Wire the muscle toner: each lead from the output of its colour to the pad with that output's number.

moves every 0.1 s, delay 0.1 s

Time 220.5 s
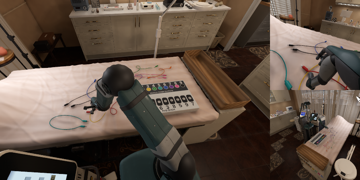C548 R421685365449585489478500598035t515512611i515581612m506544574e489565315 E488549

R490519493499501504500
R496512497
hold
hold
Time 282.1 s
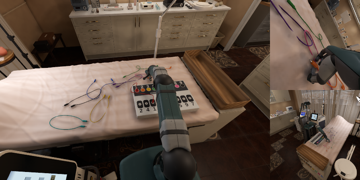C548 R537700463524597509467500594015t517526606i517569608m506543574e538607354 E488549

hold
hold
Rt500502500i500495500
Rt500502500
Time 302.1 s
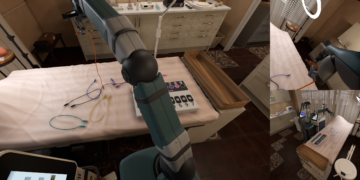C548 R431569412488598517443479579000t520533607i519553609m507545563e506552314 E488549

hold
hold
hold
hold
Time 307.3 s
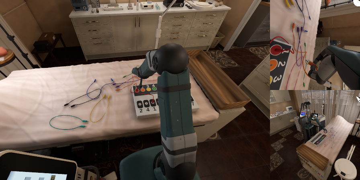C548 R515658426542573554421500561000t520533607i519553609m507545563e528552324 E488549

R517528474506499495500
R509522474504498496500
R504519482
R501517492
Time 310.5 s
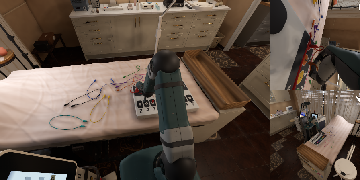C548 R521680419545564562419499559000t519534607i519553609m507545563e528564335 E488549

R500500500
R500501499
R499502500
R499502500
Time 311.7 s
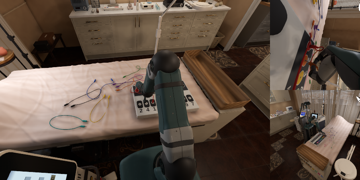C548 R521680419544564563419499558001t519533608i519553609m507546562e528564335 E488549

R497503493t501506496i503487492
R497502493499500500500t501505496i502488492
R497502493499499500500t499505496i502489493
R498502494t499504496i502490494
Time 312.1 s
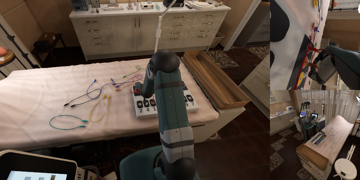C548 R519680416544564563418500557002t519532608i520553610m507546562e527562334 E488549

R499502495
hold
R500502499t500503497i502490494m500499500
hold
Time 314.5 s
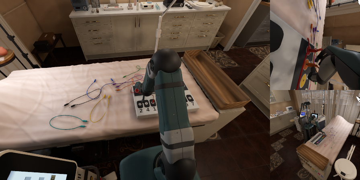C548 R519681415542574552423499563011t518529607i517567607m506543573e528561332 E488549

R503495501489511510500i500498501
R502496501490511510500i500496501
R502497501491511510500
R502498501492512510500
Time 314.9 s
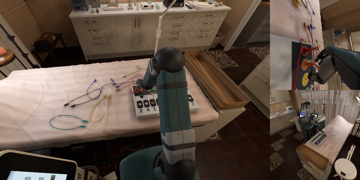C548 R520679414536587533434499575010t518529606i517565608m506543574e529558330 E488549

R501498501492512510500
R501499500493512510500
R501499500494513510500
R501499500494513510500
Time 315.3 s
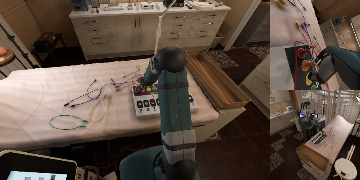C548 R520679414527595517449499586009t518529607i517564608m506543574e530557330 E488549

R500499500495513510500
R500499500496514510500
R501500500497514510500
R501500500497514510500
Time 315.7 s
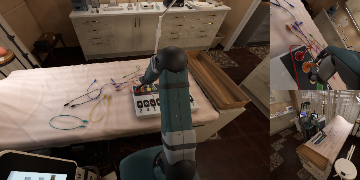C548 R520679414515599505468500595009t518529607i517564608m506543574e531557330 E488549

R500500500498513509500
R500499500499511508500
R501499500499509506500
R501500500499505504500
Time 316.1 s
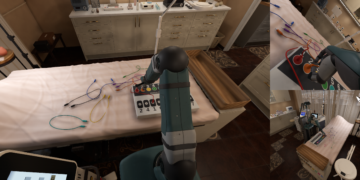C548 R519679413502600501486499599009t518529607i517564608m506543574e532557330 E488549

hold
R500500500
R500500500500500500500
Rt500504500i501494500
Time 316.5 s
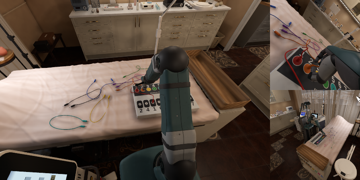C548 R519679413500600500489500599009t518529607i517564608m506543574e532557330 E488549

hold
Ri501494500
Rt500502500i501494500
R500501500t500502500i500494500
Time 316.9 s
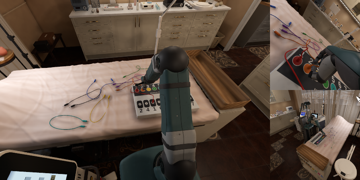C548 R519679413500600500490500599003t518533607i518558608m506543574e532557330 E488549

Rt500502500i500494499
R500501500t500503500i501494499
R500502500t500503500i501495499
R500503500t500504500i500500499
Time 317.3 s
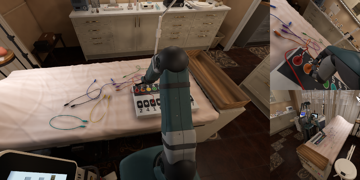C548 R519679413500600500489500599000t518535607i519552608m506543574e532558330 E488549

R501505500t501504497i501495496
R501506500t502513492i503486491m500500497
R500507499t503520486i505479484
R500508499t503523485i505478483m500500497
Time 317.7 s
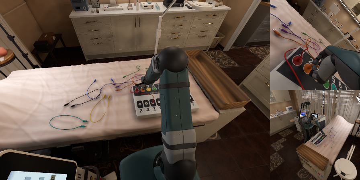C548 R519680414500600501490499599000t518536606i519552608m506544573e532558331 E488549

R500510499m500500497
R501511498m500500497
R501513498m500500497
R501513498m500500497
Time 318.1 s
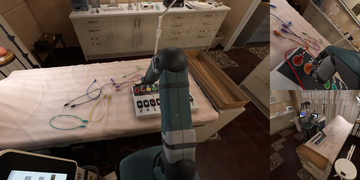C548 R519681414500600501490499599000t517536606i519552608m506544569e532559331 E488549

R500510498
Rm500500497
hold
Rm500500497
R501511498
R501512498
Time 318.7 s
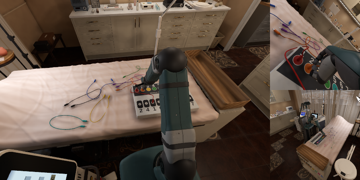C548 R519681414500600501490499599000t517536606i519552608m506544564e532559332 E488549

R501513498m500501499
hold
R501513498
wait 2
R501507499499500500500t503520488i504482486m500500501
R500502500500500500500t501505500i500498498m500498503
R500501500t498486506i497520504m500500506
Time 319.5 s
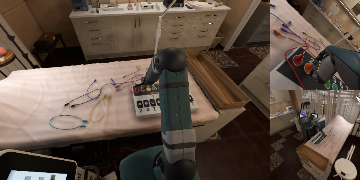C548 R519681414500600501490499599000t517536606i519552608m506545563e532559332 E488549

R500500500t498479505i496529504m500499507
Rt497474505i496528504
R501499500t499485501i498514501m500500506
Rt500494499i500504500m500500505
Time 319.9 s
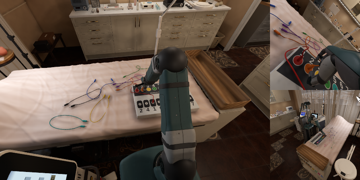C548 R519681414500600501490499599032t514515612i515580612m506543570e532559331 E488549

hold
R500500500
Rm500501501
hold
R500500500
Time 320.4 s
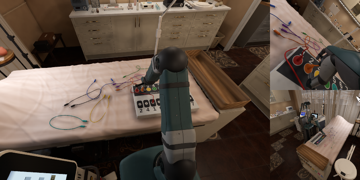C548 R519680414500600501490499599035t515512611i515582612m506544575e532559331 E488549

R500499500
R500498500
R500496500
R500493500m500500499
R500489500
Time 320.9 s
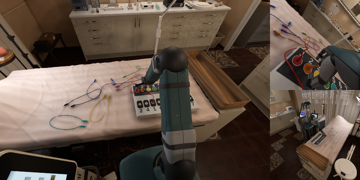C548 R519679414500600501490499599036t515512611i515582612m506544575e532558330 E488549

R500485500
R500480500
R499476500
R496476500500502502500
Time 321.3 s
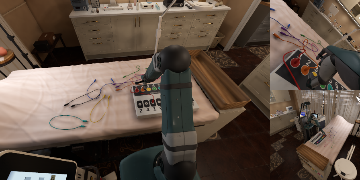C548 R519672414500600501490498599036t515512611i515582612m506544574e532553325 E488549

R490480501499505505500
R477487502499506508500
R464493504499506509500
R457497504500505510500
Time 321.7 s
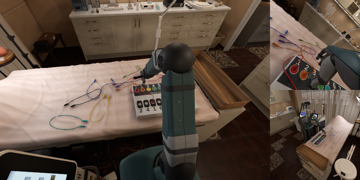C548 R512664414491600501497499600036t515512611i515582612m506544574e530551323 E488549

R453499504500505510500
R453500504500504510500
R452500505500504510500
R452501505500504511500
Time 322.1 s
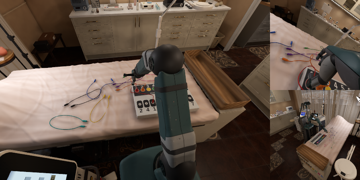C548 R492664416477597501504499600036t515512611i515582612m506544574e523554324 E488549

R453504504501504511500
R458515503501503510500
R466527503501503508500
R478538502501502505500
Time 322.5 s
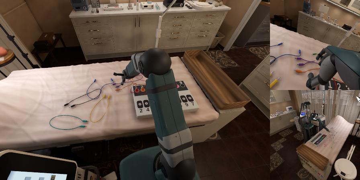C548 R473668418463593504509500600036t515512611i515582612m506544574e515561329 E488549

R489543500501501503500
R495541499500501502500
R497535500
R498528500501501501500
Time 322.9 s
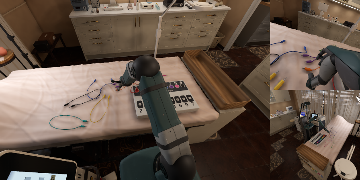C548 R468683418459591504511500599036t515512611i515582612m506544574e511569334 E488549

R499520500
R499511500
R500503500500500500500
hold
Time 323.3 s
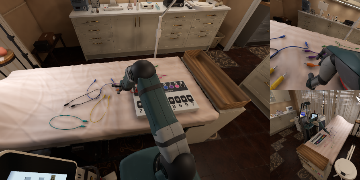C548 R467692419458591505511500599036t515512611i515582612m506544574e510576338 E488549

hold
Rt501506496i501494495
Rt502512496i502488496
R500500500
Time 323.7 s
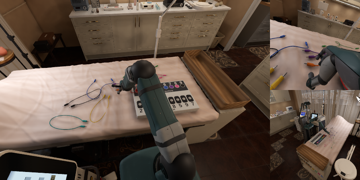C548 R467692419458591505511500599031t515515609i516578609m506544574e510576338 E488549

Rt500504498i500498498
Rt501509497i501492496m500499498
Rt501500500i500498500m500499500
Ri500498501
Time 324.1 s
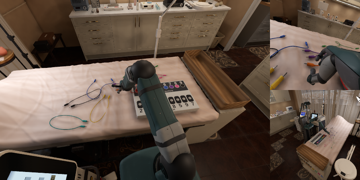C548 R467692419458591505511500599015t517526605i517568606m506544573e510576338 E488549

Rt500499500i500498500m500500501
Rt501510497i502490496m500500498
Rt500502499i501498499m500501500
Rt499499501i499504502
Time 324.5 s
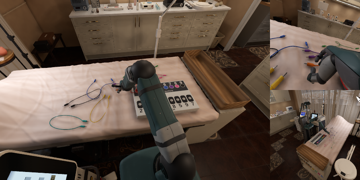C548 R467692419458591505511500599009t518529605i518562605m506543573e510576338 E488549

R498502502500498498500t499495502
R496504505499496496500m500500501
R495506506499496496500
R496507506500496496500
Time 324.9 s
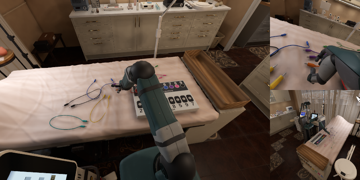C548 R466694420461592503508500600016t517525606i517568608m506544574e509577339 E488549

R497508505500496496500
R498509503500497497500
R499510501
R499508501
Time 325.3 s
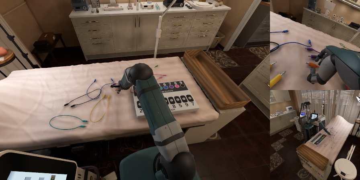C548 R465698421466594501503500600016t517525606i517569608m506544574e508581340 E488549

R500504501
hold
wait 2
Rt501505500i501495500
hold
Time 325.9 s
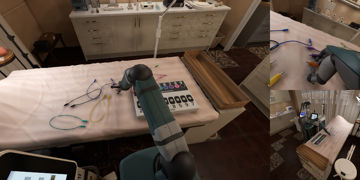C548 R465699422466594501503500600016t517525606i517569608m506544574e508583341 E488549

Ri501495500
Ri500496500
Rt500501500
Rt500498500i500499500
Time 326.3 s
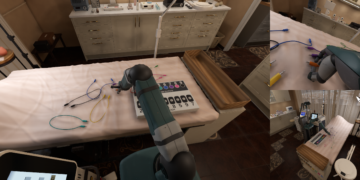C548 R465699422466594501503500600008t518530606i518563608m506544574e508583341 E488549

Rt500501499i501497499m500500499
Rt500503500i500499500m499500500
Rt500503499i500497499
Rt500502500i500501500m500500501
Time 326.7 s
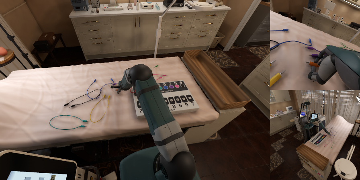C548 R465699422466594501503500600006t518531606i518560608m506544574e508583341 E488549

Ri500501500
hold
hold
hold
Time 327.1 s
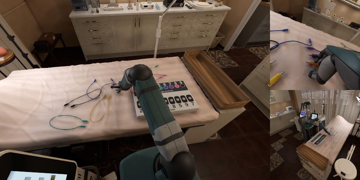C548 R465699422466594501503500600004t518533606i518561608m506544575e508583341 E488549

R499502500
R499504500
R499503500
hold
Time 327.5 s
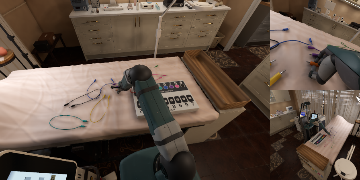C548 R465700422466594501503500600004t518533606i518561608m506544575e508584341 E488549

hold
hold
Rt500504500i500495500
hold
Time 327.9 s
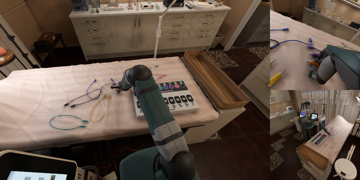C548 R465700422466594501503500600004t518533606i518561608m506544575e507584341 E488549

Rt500504500
Rt500500499i500499499m500500499
Rt501503498i501496497m500500497
Rt501506496i502493495
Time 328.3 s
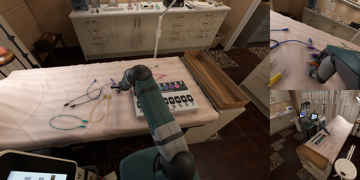C548 R465700422466594501503500600001t518535606i518559608m506544574e507584341 E488549

Rt501507496m500500497
Rt500508496i501493497m500500497
Rm500500497
Rm500500497
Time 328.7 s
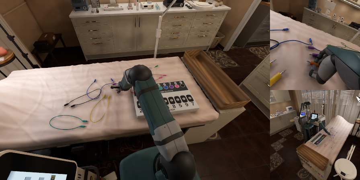C548 R465700422466594501503500600000t518536605i519558607m506544570e507584341 E488549

Rm500500497
Rm500500497
hold
R500500500500497498500t502513493i503488493m500500497
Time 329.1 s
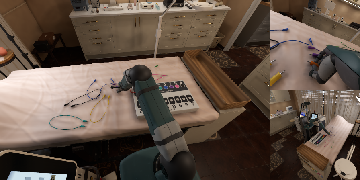C548 R465700422466594501503500600000t518536606i518557607m506544566e507584341 E488549

R500499500500493494500t503520487i504482488m500501498
R500499500500490491500t503522486i504481487m500501498
R500499500501489491500i504480487
R500500500501489491500
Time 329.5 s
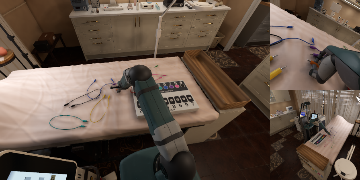C548 R465700422475597498492500600000t519537605i519557607m506545564e507584341 E488549

R499500500501489492500m500500499
R499495500501492494500i504480486
R500487500501496497500
R502479498501496497500
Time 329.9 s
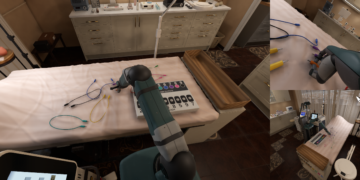C548 R465699422486599497478500598000t519537606i519557607m506545563e507584341 E488549

R505473494501494495500
R507467492502491493500
R508464490503488491500
R509464488503486490500
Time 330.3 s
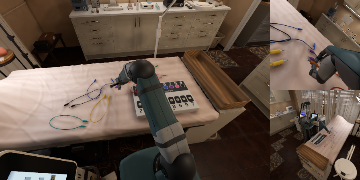C548 R468686419494600499468499595000t519537606i519557607m506545563e509574337 E488549

R508465488503486490500
R508466489504486490500
R509465489505486491500
R509465488505487491500
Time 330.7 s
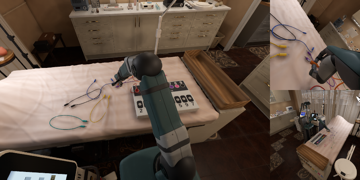C548 R472671414508599506448500586000t519537606i519557607m506545563e512562329 E488549

R510466487506487491500
R510468487507487491500
R511471486507487491500
R513475484507487491500
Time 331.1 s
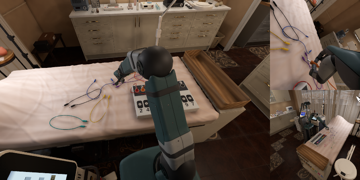C548 R477657409519597518432499573000t519537606i519557607m506545563e516551319 E488549

R515480481508488491500
R518489478509488492500
R521500474510489492500
R525510471510490492500
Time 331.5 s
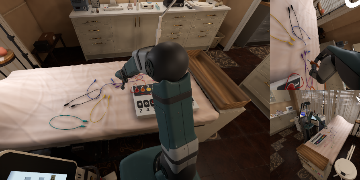C548 R485650400527589537419500558000t519537606i519557607m506545563e522542306 E488549

R530518469511490491500
R533522471510491489500
R536523473510492488500
R538524476509493488500
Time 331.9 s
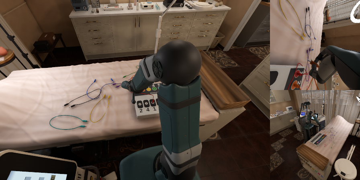C548 R497657389532579553412504548000t519537606i519557607m506545563e525540303 E488549

R538524479509494488500
R533524483507496490500
R524526488505498492500
R514525494503499495500
